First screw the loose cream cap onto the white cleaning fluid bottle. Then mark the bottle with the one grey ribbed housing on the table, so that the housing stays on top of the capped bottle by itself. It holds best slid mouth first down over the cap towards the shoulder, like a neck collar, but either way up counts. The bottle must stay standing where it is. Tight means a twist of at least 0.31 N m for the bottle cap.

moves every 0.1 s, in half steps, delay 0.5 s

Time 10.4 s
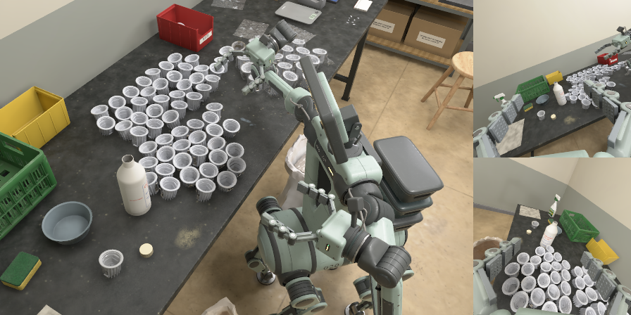C547 R501693513429536439431484571116e535742597 L530671383424508564565511575116e598748330

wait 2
Re482504491
Re470508484
Re468506482
Re467502479
R499500497500500500460e470504483
R488504487505498498460e485492494
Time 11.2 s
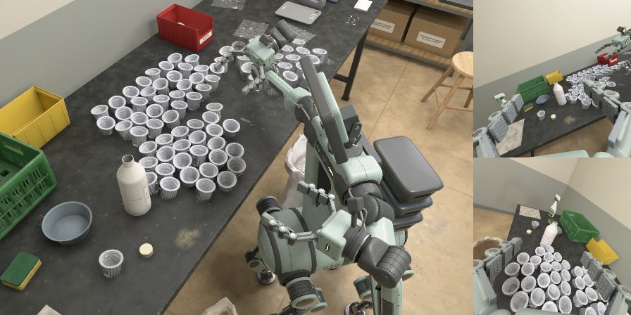C547 R501693513429536439431484571116e533742596 L530671383424508564565511575116e598748330

R477508475508496495460e507474509
R471510468510494495500e525466520
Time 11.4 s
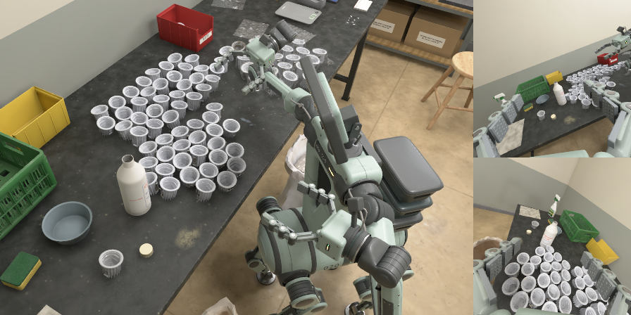C547 R501693513429536439431484571116e530743594 L530671383424508564565511575116e598748330

R472510466510494495460e530460524
R471512464508494495460e532452523
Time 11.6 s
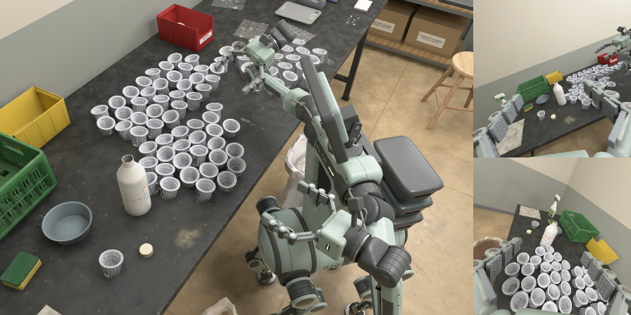C547 R501693513429535439431484571116e526743592 L530672383424508564565511575116e598748330

R473514462508494495466e525448518
R476520461508494495500
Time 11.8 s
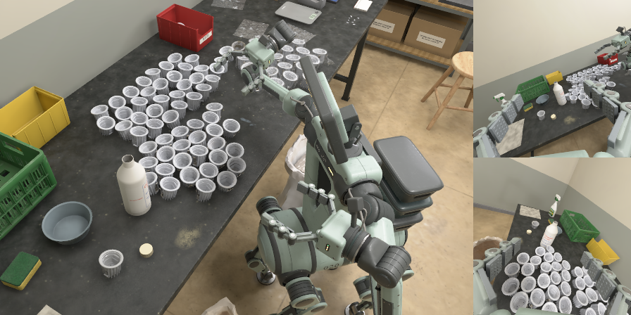C547 R499694511430538439430483570116e527740593 L530671383424508564565511575116e598748330

R477524457508494495500
R479528454510494495500
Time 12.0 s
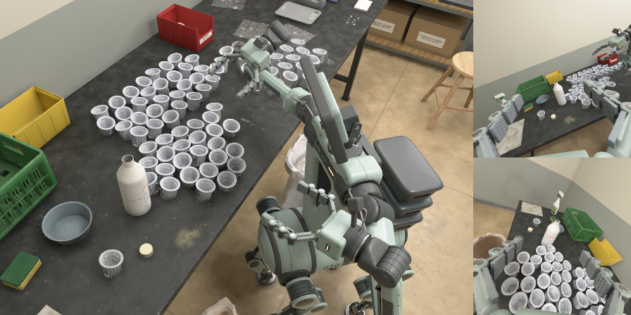C547 R496695507432542440428482567101e531736596 L530671383424508564565511575116e598748330

R477536447513492494500
R473546435516490491500
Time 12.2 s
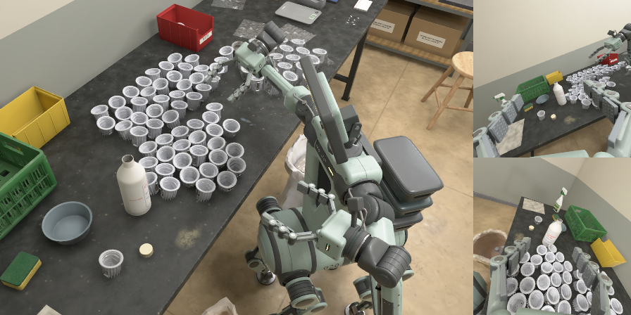C547 R493696503435546440427481565073e534730598 L530672383424508564565511575116e598748330

R466550425519490488500
R457548420522488487500
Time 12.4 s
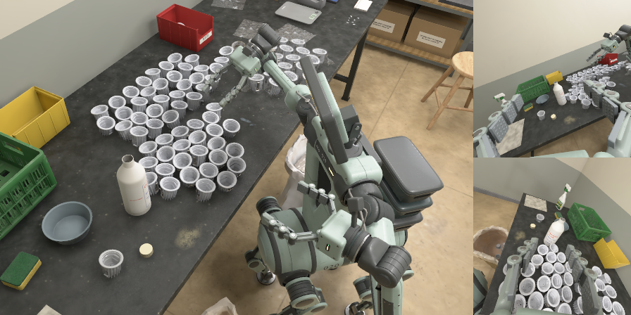C547 R490699499437550440425481563060e528728595 L530671383424508564565511575116e598748330

R453544421521488489500
R452544422521488489500
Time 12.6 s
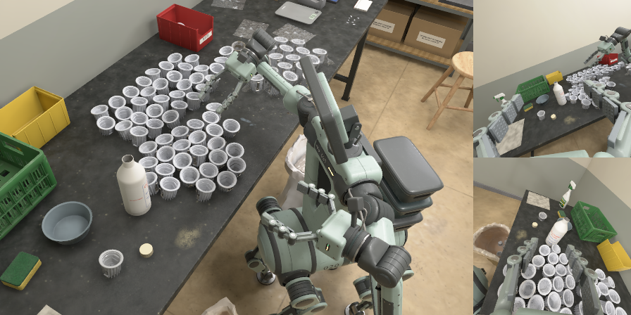C547 R488702494440554441423480560060e519729589 L530672383424508564565511575116e598748330

R455544421521488489500
R453544421521488489500
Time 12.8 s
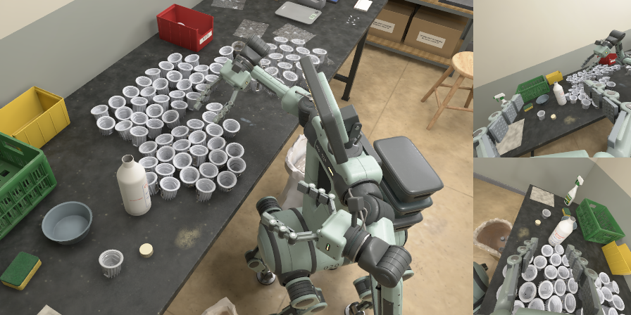C547 R484708486445560442420479556060e509729580 L530671383424508564565511576116e598748330

R452544422519488488500
R450542422519488488500
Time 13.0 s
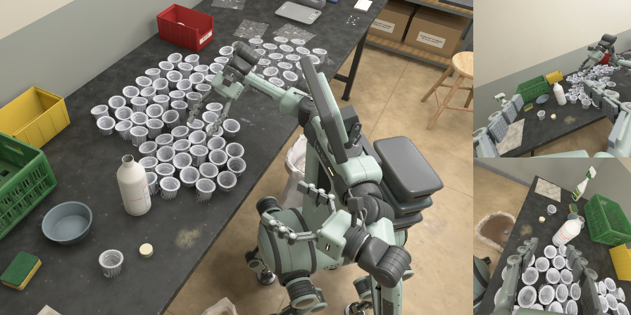C547 R479713477451568446416479550060e501729570 L530671383424508564565511576116e598748330

R452542422521490489500
R453544421521490489500e481470420 Le502502501
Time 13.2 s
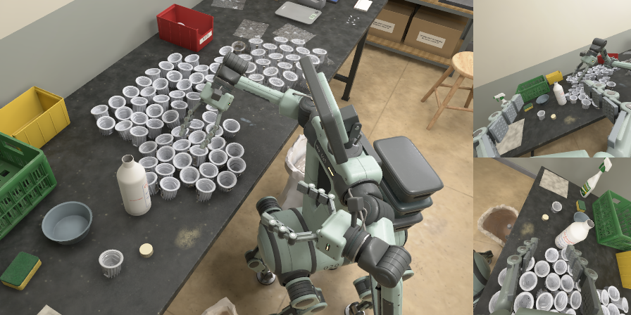C547 R474718469456574449413479544060e495729561 L530671383424508564565511576116e598748330

R452544422519488488500e486464422
R451544424519488488500
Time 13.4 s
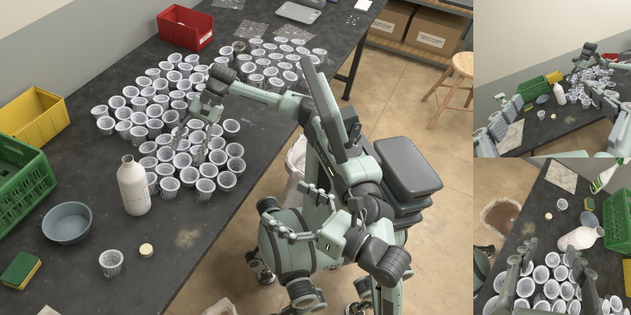C547 R469723460462581454410479538060e490728551 L530672383424508564565511576116e598748330

R452550427519488488500
R455558430519488488500
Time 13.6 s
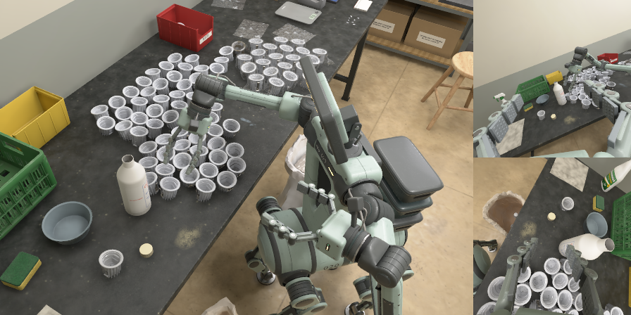C547 R464728451469586459407481532060e487726540 L530671383424508564565511576116e598748330

R459568438521488489500
R463578444521488489500
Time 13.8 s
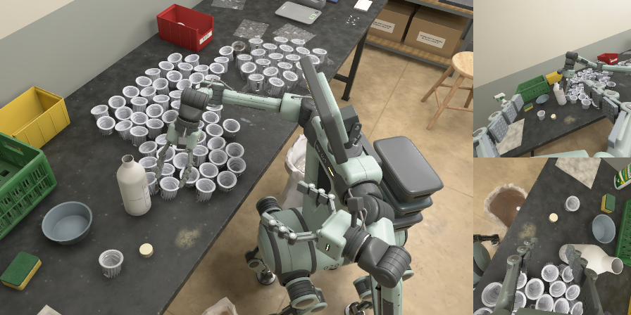C547 R459733442474591466405483527060e485722531 L530671383424508564565511576116e599748330

R470584455519488488500
R476586466519488488500
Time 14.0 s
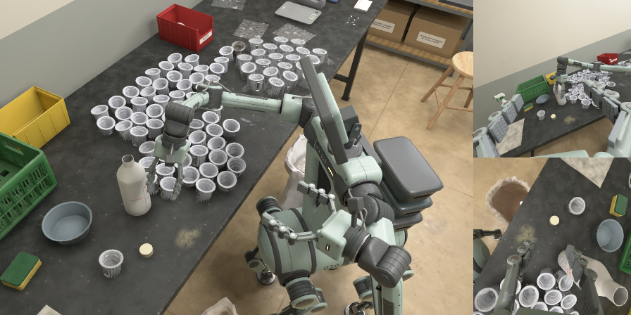C547 R453738434481594473403486521060e484720520 L530672383424508564565511575116e599748330

R483576477516490491500
R488554485510494495500
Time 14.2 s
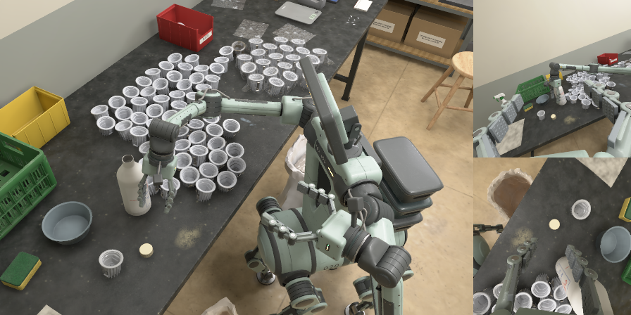C547 R449745427487597480402490515060e485720508 L530671383424508564565511575116e599748330

R494532493505496498500
R497514497
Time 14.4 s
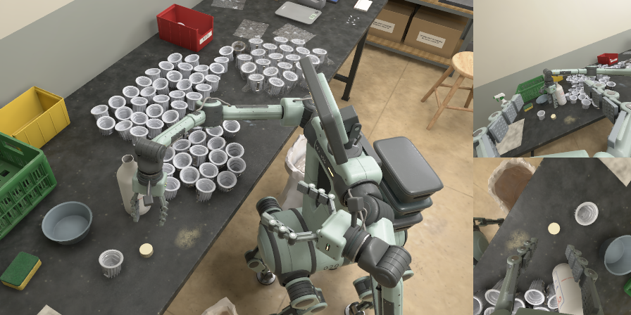C547 R445753421493599489401494509060e487720497 L530672383424508564565511576116e599748330

hold
hold
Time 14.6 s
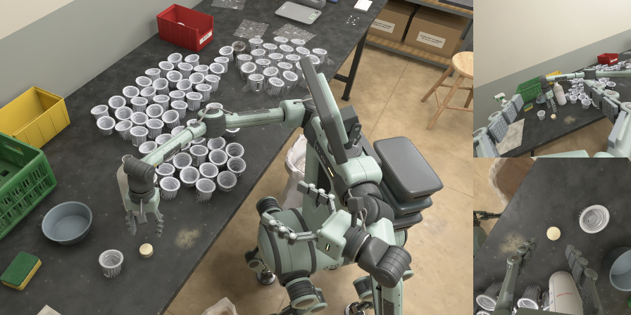C547 R443763417498600496400498505060e490721487 L530672383424508564565511576116e599748330

hold
R501512498
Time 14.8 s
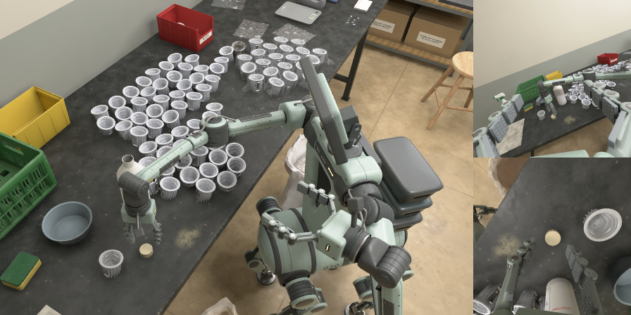C547 R442768416500600500400500503060e492722484 L530672383424508564565511575116e599748330

R500524496
R499532497
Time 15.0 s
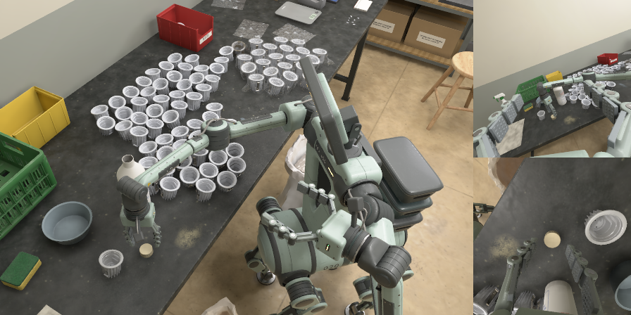C547 R442769416500600500400500502060e492722483 L530672383424508564565511575116e599748330

R499530497500500500489
R498526499
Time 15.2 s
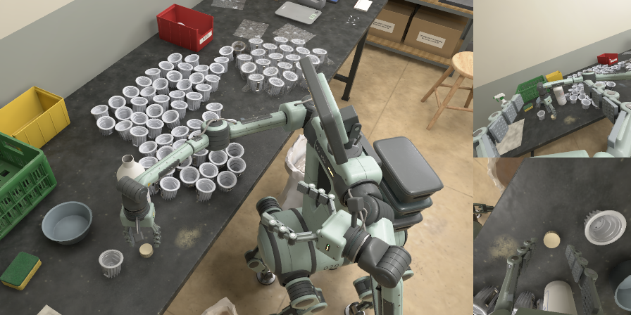C547 R442769416500600500400500502060e492722483 L530672383424508564565511575116e599748330

R500522500
R500512500
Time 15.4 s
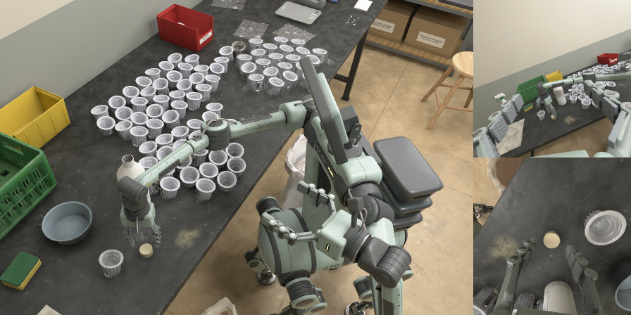C547 R442770416500600500400500502060e492724483 L530671383424508564565511575116e599748330

hold
hold
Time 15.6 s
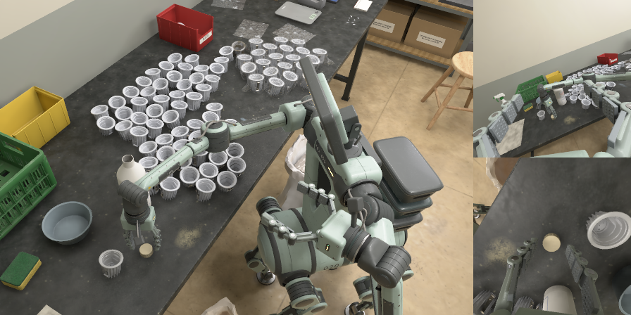C547 R442774415500600500400500502060e492725483 L530672383424508564565511575116e599748330

R500500500500500500479
hold
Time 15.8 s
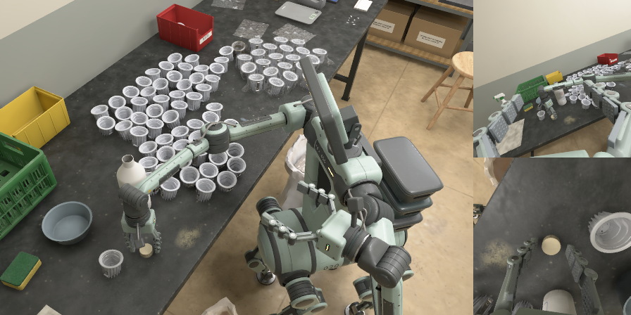C547 R442777415500600500400500502060e491727484 L530672383424508564565511575116e599748330

hold
hold
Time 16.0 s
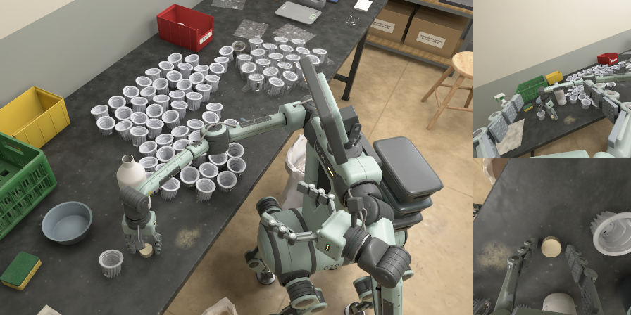C547 R442778415500600500400500502052e491727484 L530672383424508564565511575116e599748330

hold
hold
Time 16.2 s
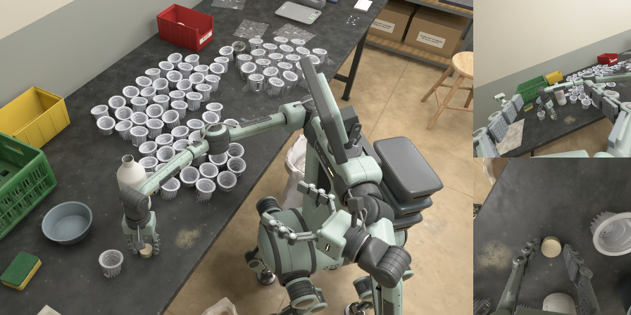C547 R442778415500600500400500502048e491727484 L530671383424508564565511575116e599748330

hold
hold
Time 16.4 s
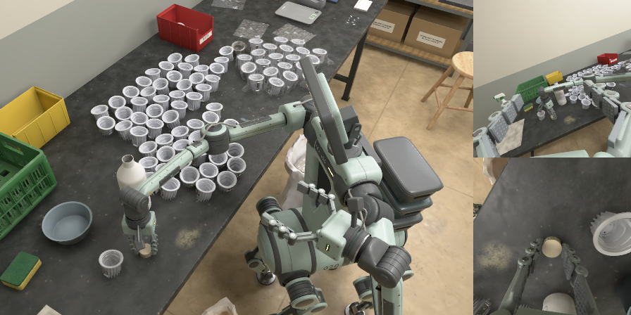C547 R442778415500600500400500502038e491727484 L530672383424508564565511575116e599748330

R500484500500494500500 L486512510499500497500
R500466500499486502500 L471524521
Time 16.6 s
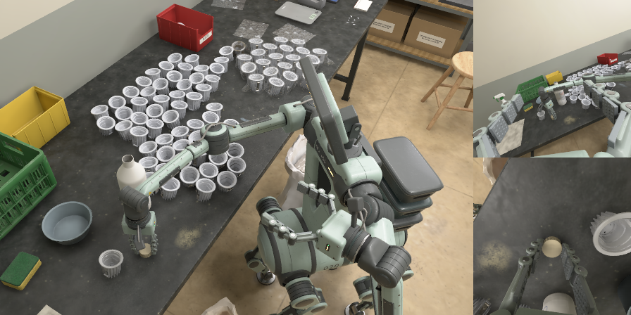C547 R442778415500600500400500502037e491727484 L530672383424508564565511575116e599748330

R500446500500476504500 L453538534498500495500e492508504
R499432504503468503500 L439550544496498492500e493504502
R497422508503466503500 L433556550496498492500e498496499
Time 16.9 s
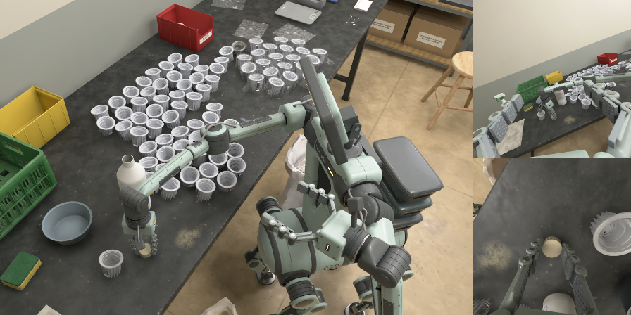C547 R442778415500600500400500502037e491727484 L530672383424508564565511575116e599748330

R498422512500466504500 L430558551496500492500e499488497
R495422519500464504500 L429558553496500492500e495480496
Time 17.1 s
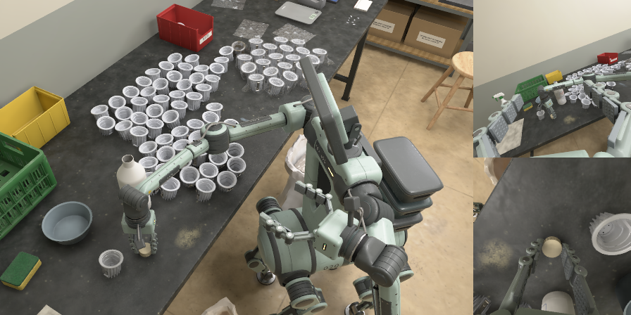C547 R442774415499600500400499497037e491725484 L527674385424509564565511575116e598749330

R495424526503464503500 L429558553496498492500e480482497
R492424527503464503500 L427558552496498492500e455496500
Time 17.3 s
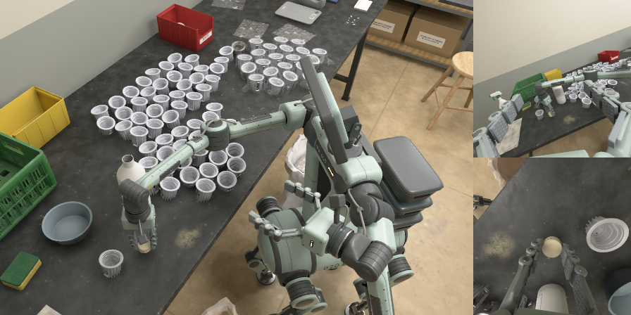C547 R442766416498600501401498485037e492720483 L520679390424512564565510576116e598749330

R491424531502464505500 L427558552497498490500
R492426533502464505500 L429558553497498490500
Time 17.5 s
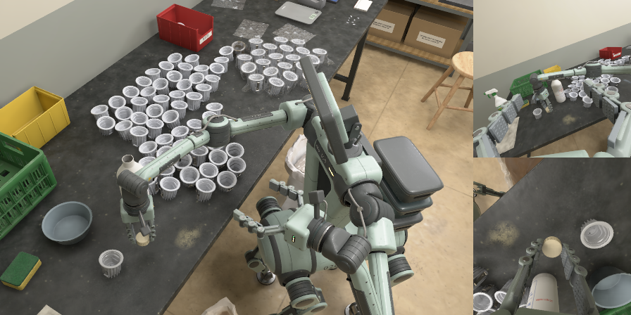C547 R441758417496600500404496472037e492716484 L512686396424515563565509575116e598747330

R493426531500464504500 L429558553496498492500
R493426531501464503500 L427558552496498492500
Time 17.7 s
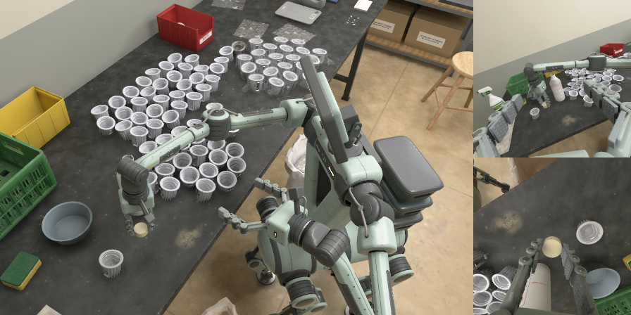C547 R441749419494600501409495459037e492711486 L505692402424519563565508576116e596745330

R492428533503464503500 L427560552496498492500
R491432537502464505500 L427560552496498492500
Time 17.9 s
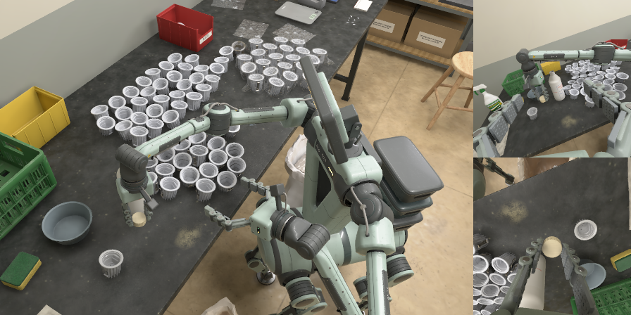C547 R440741423492600500416494447037e492707488 L497699407425522562565507576116e588746330

R488440543502464505500 L427558552496498492500
R486452548502464505500 L426558551497498490500
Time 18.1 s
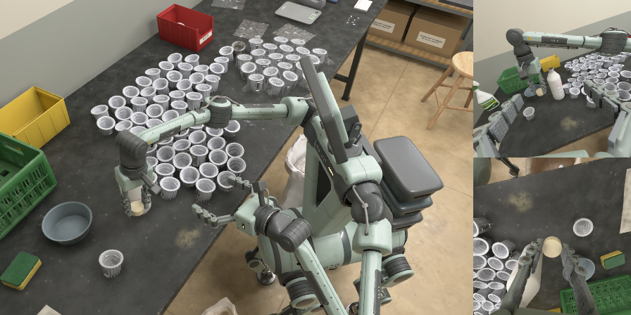C547 R439732426491600499424492435037e492703490 L489705413425525562565506576116e580747332

R484462554502464505500 L427560552497498490500
R483472562502464505500e493482559 L427562552496498492500
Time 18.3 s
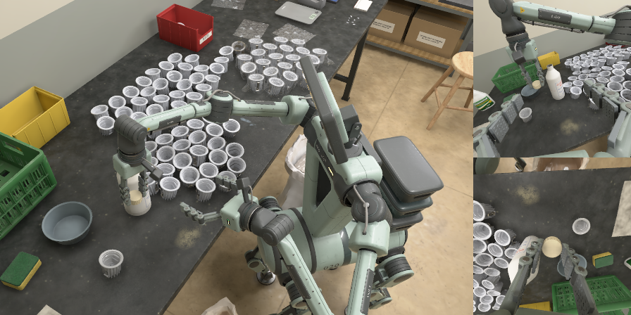C547 R438724430490599499434492425037e493698491 L481712419426528561565505576116e572750336

R484480567501464503500e496480569 L431564549496498492500
R483490568501466503500e497482571 L438564547496498492500
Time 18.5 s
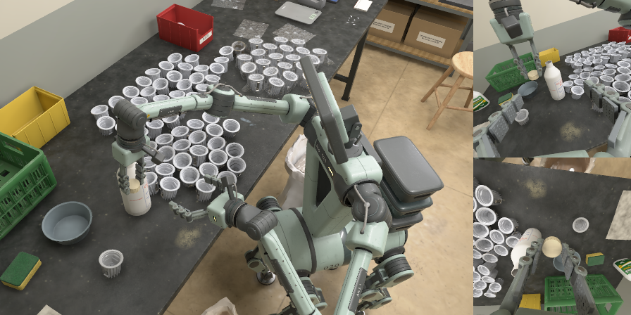C547 R437717435488599498445491417037e494694494 L473718425427531560564504576116e564752340

R483496564501470503500e499490566 L446560542496498492500
R488500551501476503500 L458548532498498493500
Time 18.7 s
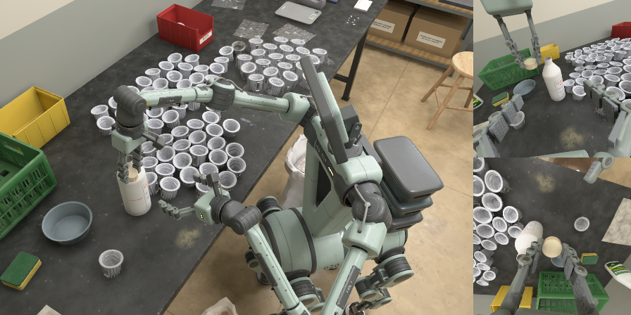C547 R435713440486599497458491410037e493693499 L465725430428535560564502577116e556755345

R492500533501484503500 L473532520
R496500516502492501500 L488516508
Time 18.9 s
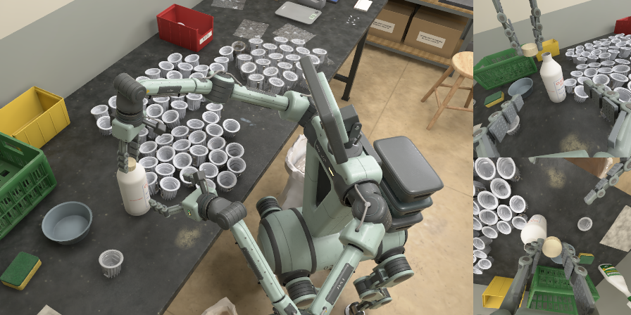C547 R433711448485599495471491405037e493690507 L457732436429538559564501577116e550757350

L497506503498500499500
L498500499
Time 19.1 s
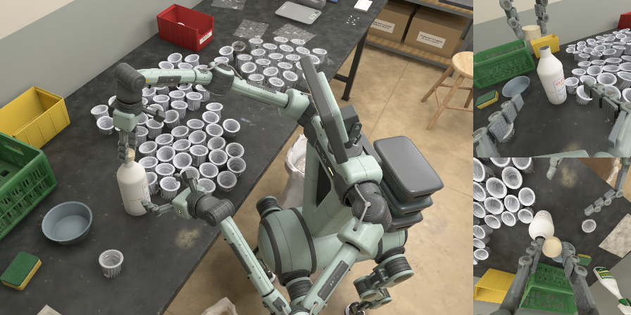C547 R431710455484599494482491402037e492689514 L451739441430541558564501577116e546759354

hold
R500500500 L497500501
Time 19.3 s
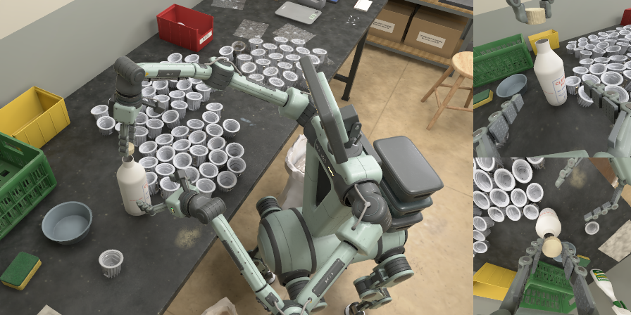C547 R431710459484598493489491401037e492690518 L448742443430542558564500577116e544760357

L485506512
L470512523
